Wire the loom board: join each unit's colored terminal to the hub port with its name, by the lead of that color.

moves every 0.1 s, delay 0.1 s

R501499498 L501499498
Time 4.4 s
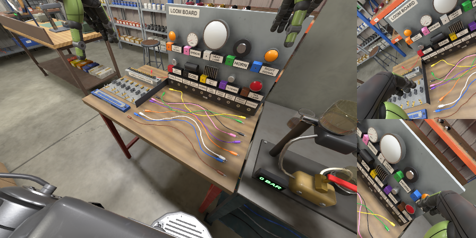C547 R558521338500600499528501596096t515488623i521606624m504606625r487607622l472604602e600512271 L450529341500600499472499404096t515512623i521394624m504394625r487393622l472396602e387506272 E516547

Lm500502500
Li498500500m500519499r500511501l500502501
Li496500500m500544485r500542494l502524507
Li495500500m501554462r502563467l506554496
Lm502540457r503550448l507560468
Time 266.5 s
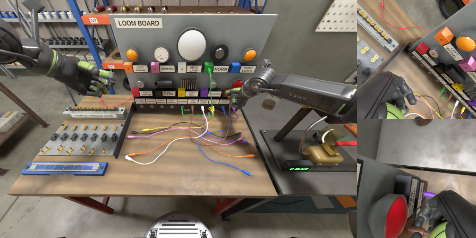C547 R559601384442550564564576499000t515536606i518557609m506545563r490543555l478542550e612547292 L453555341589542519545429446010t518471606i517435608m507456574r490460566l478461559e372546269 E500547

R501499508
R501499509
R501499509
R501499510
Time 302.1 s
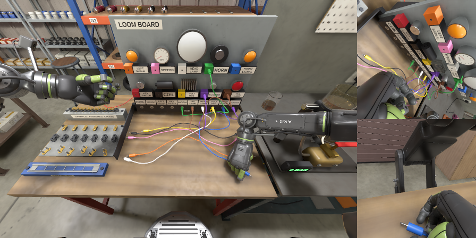C547 R566635302530592474435500424011t518529606i518566608m506543574r490540567l479539559e611554292 L455554337599492507497420441011t518472606i517435608m507456574r490460566l478461559e367554254 E500547

Ri500495500
Ri500495500
R501499499i500495500
Ri501495500
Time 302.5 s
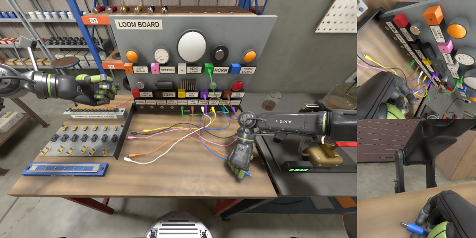C547 R566635302530592474435500424003t518534606i518560608m506543574r490540567l479539559e612554292 L455554337599492507497420440011t518472606i517435608m507456574r490460566l478461559e367554254 E500547

R501500499t500502500i501495500
Rt500499499i500499499
Rt500502498i500498498m500500498r500500498l500501499
Rt501505497i501496497m500500497r500500497l501500497
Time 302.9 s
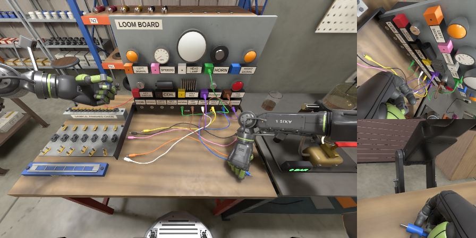C547 R567635302530592474435500424002t518533606i518558607m506543574r490540566l479539559e612554292 L455554337599492507497420440011t518472606i517435608m507456574r490460566l478461559e367554254 E500547

Rm500500497r500500497l501501497
Rt501505498i501494498m500500497r500500497
Rt500505498m500500497r500500497l501500498
R500500499m500500497r500500497l500500498
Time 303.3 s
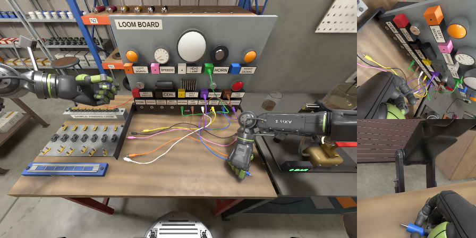C547 R567635301530592474435500424001t518534605i519557607m507544569r490540562l479540556e612554292 L455554337599492507497420441011t518472606i517435608m507456574r490460566l478461559e367554254 E500547

Rm500500497r500500497l500500498
Rm500500497r500500497l500500498
hold
Rm500500497r500501498l500501498
hold
